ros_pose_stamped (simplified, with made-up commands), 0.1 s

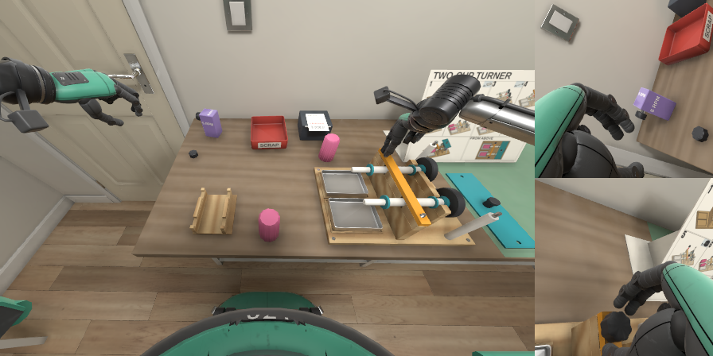R 519 -358 139, 0 0 -100, 84 -54 0, 39, tips 15 20 124, 24 73 126, 7 74 126, -10 41 66, -22 39 59. L 520 349 242, 41 7 -91, -68 69 -25, 32, tips 15 -23 124, 23 -70 125, 6 -70 125, -10 -40 66, -22 -39 59. Base. Head 0 46. Camera 124 0 493, 62 0 -78, 0 -100 0
right_pose: {position: {x: 0.5188, y: -0.3582, z: 0.1386}, orientation: {x: 0.878, y: 0.479, z: 0.002, w: 0.001}}
right_gripper: {position: 0.0386}
right_thumb: {thumb_x: 0.0152, thumb_y: 0.0200, thumb_z: 0.1245}
right_index: {index_x: 0.0240, index_y: 0.0732, index_z: 0.1255}
right_middle: {middle_x: 0.0067, middle_y: 0.0739, middle_z: 0.1257}
right_ring: {ring_x: -0.0096, ring_y: 0.0408, ring_z: 0.0657}
right_little: {little_x: -0.0215, little_y: 0.0390, little_z: 0.0594}
left_pose: {position: {x: 0.5201, y: 0.3492, z: 0.2418}, orientation: {x: -0.390, y: 0.896, z: -0.050, w: 0.206}}
left_gripper: {position: 0.0319}
left_thumb: {thumb_x: 0.0149, thumb_y: -0.0233, thumb_z: 0.1238}
left_index: {index_x: 0.0234, index_y: -0.0702, index_z: 0.1252}
left_middle: {middle_x: 0.0065, middle_y: -0.0703, middle_z: 0.1249}
left_ring: {ring_x: -0.0097, ring_y: -0.0399, ring_z: 0.0661}
left_little: {little_x: -0.0216, little_y: -0.0393, little_z: 0.0593}
base: {forward: 0.0000, left: 0.0000, turn_left: 0.000}
head: {pan: 0.000, tilt: 0.800}

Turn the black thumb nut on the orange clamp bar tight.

right_pose: {position: {x: 0.5179, y: -0.3582, z: 0.1383}, orientation: {x: 0.800, y: 0.600, z: 0.002, w: 0.001}}
right_thumb: {thumb_x: 0.0154, thumb_y: 0.0194, thumb_z: 0.1245}
right_index: {index_x: 0.0240, index_y: 0.0738, index_z: 0.1255}
right_middle: {middle_x: 0.0067, middle_y: 0.0740, middle_z: 0.1257}
right_ring: {ring_x: -0.0096, ring_y: 0.0409, ring_z: 0.0662}
right_little: {little_x: -0.0213, little_y: 0.0391, little_z: 0.0595}
left_pose: {position: {x: 0.5199, y: 0.3491, z: 0.2419}, orientation: {x: -0.390, y: 0.896, z: -0.050, w: 0.206}}
left_gripper: {position: 0.0320}
left_thumb: {thumb_x: 0.0150, thumb_y: -0.0231, thumb_z: 0.1238}
left_index: {index_x: 0.0234, index_y: -0.0699, index_z: 0.1251}
left_middle: {middle_x: 0.0066, middle_y: -0.0696, middle_z: 0.1249}
left_ring: {ring_x: -0.0097, ring_y: -0.0399, ring_z: 0.0662}
left_little: {little_x: -0.0214, little_y: -0.0393, little_z: 0.0590}
base: {forward: 0.0000, left: -0.0001, turn_left: 0.000}
